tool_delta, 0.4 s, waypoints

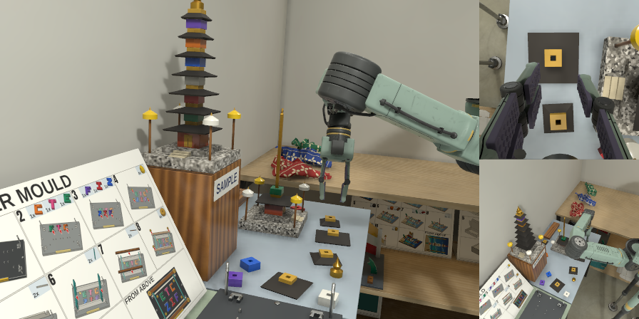R 261 318 1106, -7 94 -33, -98 0 21, 40. Base. Camera 427, 1 21 98, 100 -5 0

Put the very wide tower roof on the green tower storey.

R495490558500508500500 B500500500
